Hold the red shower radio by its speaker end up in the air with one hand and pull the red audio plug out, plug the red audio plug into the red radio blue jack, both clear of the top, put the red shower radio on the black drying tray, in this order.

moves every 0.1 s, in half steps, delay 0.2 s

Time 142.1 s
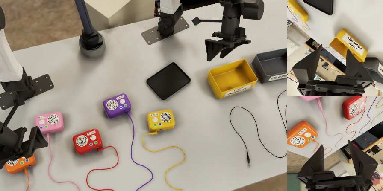C563 R420732327547583469588461529075 L565733411498573431573548548075

hold
R503502499503504499500
R506502499506508502500
R509504501511514502500
R514506504515520503500
R518504505519524501500
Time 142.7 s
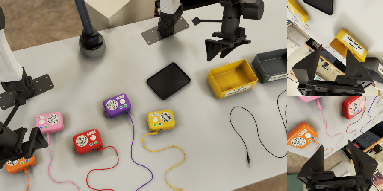C563 R421732327545584470589461523075 L565733411498573431573548548075

R520504506521530502500
R522504507522532503500
R523504508522534503500
R523502506523534501500
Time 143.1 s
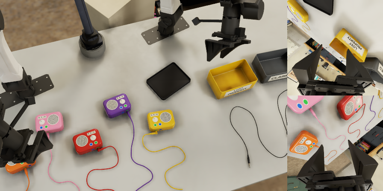C563 R425734329539588474592460501075 L565733411498573431573548548075

R523502508523536501500
R523502508525536502500
R525502509524534504500
R524504507524534504500
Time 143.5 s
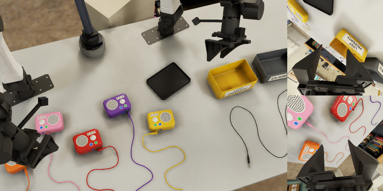C563 R429734330533592480589462473075 L565733411498573431573548548075

R523504508524534504500
R523506508525536502500
R523504508523534501500
R524510511525534502500
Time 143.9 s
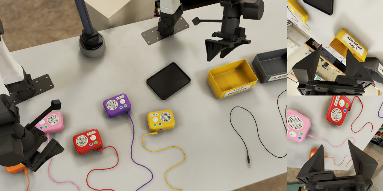C563 R434735332528595488580470448075 L565733411498573431573548548075

R523520516527534503500
R522526514524532504500
R520526509521530502500
R520528509519528501500
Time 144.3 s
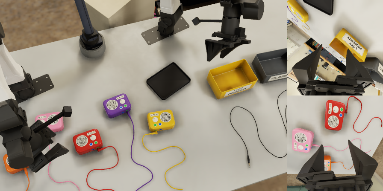C563 R438738334526597497566480427075 L565733411498573431573548548075

R519528511521526502500
R518526512518524502500
R517522511516522501500
R515520510516518501500
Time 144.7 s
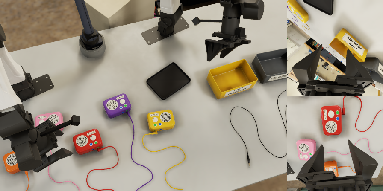C563 R442742335525597503552490415075 L565733411498573431573548548075

R513520509514516500500
R513518509512514501500
R512514508510512499500
R510512507510510499500
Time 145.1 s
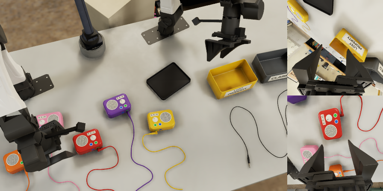C563 R444745337525597508542497409075 L565733411498573431573548548075

R507512507
R506510506504504501500
R504508505504502501500
hold
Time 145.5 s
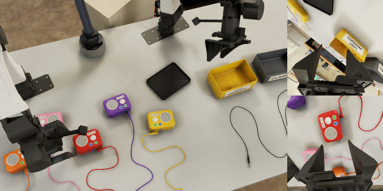C563 R445746337525596510537500407075 L565733411498573431573548548075

hold
R503502502
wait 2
R510500507499498497500
R521494512496494495500
R529494517492492494500
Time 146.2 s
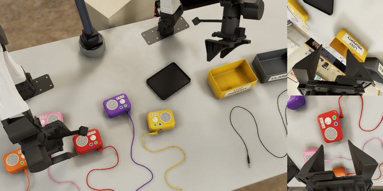C563 R445746337525596510537500407075 L565733411498573431573548548075

R532494521492490494500
R524504518495492497500
R512518511
R503528507502498501500
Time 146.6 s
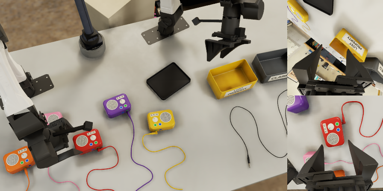C563 R450746340527596508542496409075 L565733411498573431573548548075

R501532506
R502536504502500501500
R503542507
R503542507
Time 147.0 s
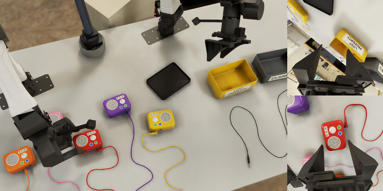C563 R451750341527596508543495410075 L565733411498573431573548548075

R503536507
R502526504
R501518503
R501514503
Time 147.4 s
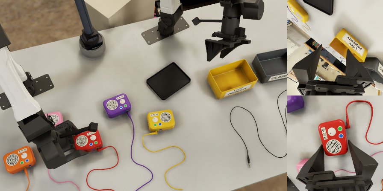C563 R452756341527596508543495410075 L565733411498573431573548548075

R499510504
hold
R499506504502500501460
R499506504502500501460
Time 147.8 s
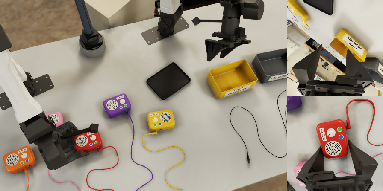C563 R452758341528596508543495410075 L565733411498573431573548548075

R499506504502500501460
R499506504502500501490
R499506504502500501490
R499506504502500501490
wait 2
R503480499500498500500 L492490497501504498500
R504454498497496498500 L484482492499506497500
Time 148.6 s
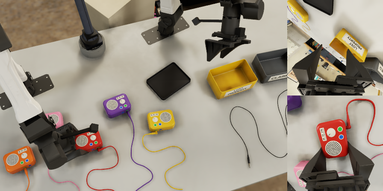C563 R452758341528596508543495410064 L565733411498573431573548548075

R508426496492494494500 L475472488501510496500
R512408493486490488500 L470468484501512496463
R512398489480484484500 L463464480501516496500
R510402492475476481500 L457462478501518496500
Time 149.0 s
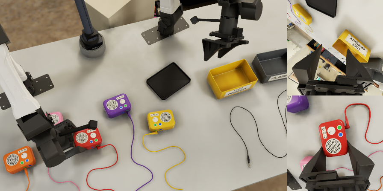C563 R452748342528596508546493412066 L560729409494573432577547544075

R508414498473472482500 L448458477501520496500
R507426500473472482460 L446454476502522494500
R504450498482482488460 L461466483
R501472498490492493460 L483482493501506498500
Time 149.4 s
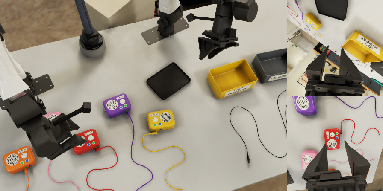C563 R453734341537593499557476421054 L552724405487574434582546535038

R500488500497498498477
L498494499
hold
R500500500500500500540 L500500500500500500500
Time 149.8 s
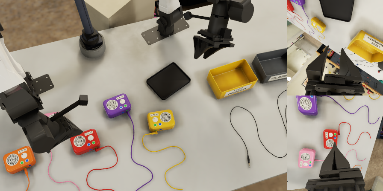C563 R454730341540592496560470426000 L548721404485574435584545531038

R496508499503502502540
R487520498510508507540
R481532499515514510540
R475540498518518512535
R472542495520518513500
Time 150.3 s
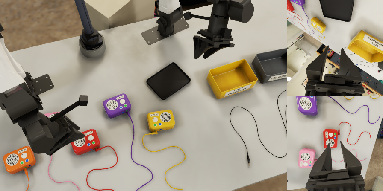C563 R453731340539592497559473424051 L548721404485574435584545531038

R470542494520520513500
R473540494518520512500
R474536495517518511500
R478532497517516511500
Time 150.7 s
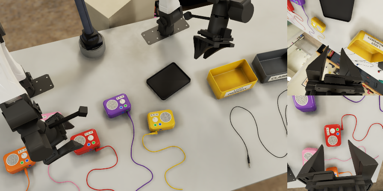C563 R448738339532595503551486415075 L548721404485574435584545531038

R479530498515514510500
R481528499513512509500
R481524499512510508500
R484520499510510507500
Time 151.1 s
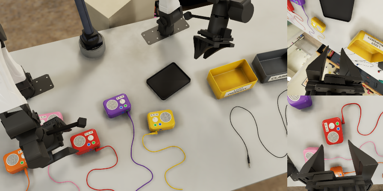C563 R445743338528596508544495410075 L548721404485574435584545531038

R487518501507508507500
R491516503506506506500
R492512502
hold
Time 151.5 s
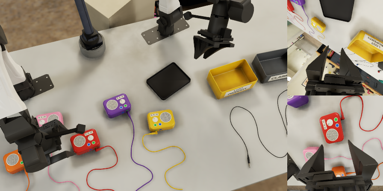C563 R443745337526596511539500408075 L548721404485574435584545531038

hold
hold
R519504511494492498500
R539504517486486496500
R533514515488488497500
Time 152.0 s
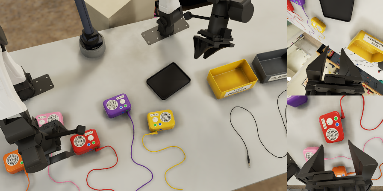C563 R443746337525596512538501408075 L548721404485574435584545531038

R513522509496494499500
R504528505
R502534504
R502542504
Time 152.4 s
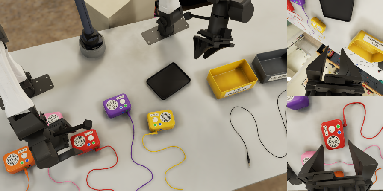C563 R449749340527596508545495411075 L548721404485574435584545531038

R501544506
R501538506
R501530503
R501524503
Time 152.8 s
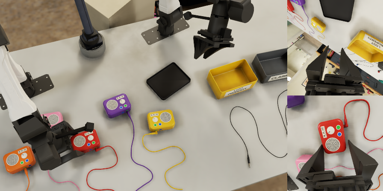C563 R449755340527596508545494411075 L548721404485574435584545531038

hold
R498512503
hold
R498508503502500501460
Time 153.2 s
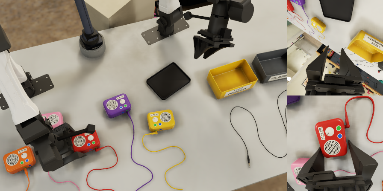C563 R450758340527596508545494411075 L548721404485574435584545531038

R499508504502500501460
R501508503502500501460
R499508502501500503490
R499508502501500503490
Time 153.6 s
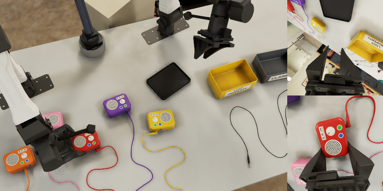C563 R449758340527596508545494411065 L548721404485574435584545531038

R499508502502500501490
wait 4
R503482499498500499500 L492494497500502500500
R505454496497498498500 L484488494501506498500
R507426493492494494500 L478482490501508498500
R511406488485490490500 L477478487501510498500
R512396489478484483500 L474476485501510498500
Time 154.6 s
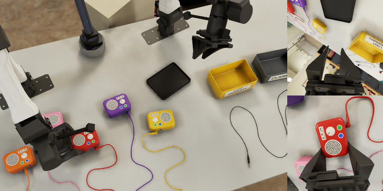C563 R449753341526596509546496411065 L546720403482575436585544529038

R513394492475478481500 L469474482504512498500
R514404497473474479500 L463472480504516498500
R513412499472472477500 L458468479504518498500
R514420500472470477500 L454466479502518497500
